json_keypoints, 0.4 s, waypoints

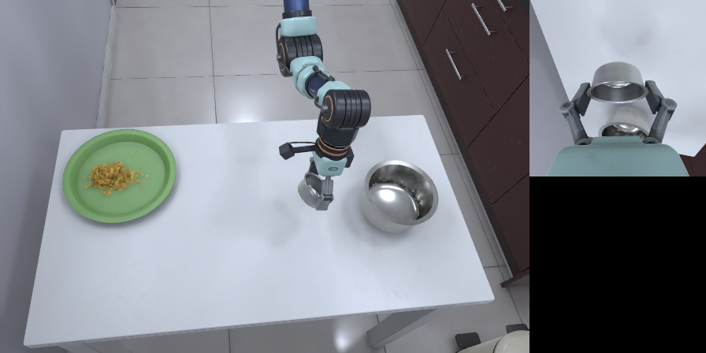R 554 26 137, 20 -10 -98, -98 -1 -20, 83. Camera 987 -193 939, -51 11 -85, 11 99 7
{"arm": {"points": [530.6, 37.4, 253.6, 604.7, 26.1, 146.6, 503.3, 25.2, 126.4]}}

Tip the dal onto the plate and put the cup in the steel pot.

{"arm": {"points": [543.9, 105.2, 263.9, 606.9, 127.1, 153.6, 514.1, 127.7, 140.6]}}
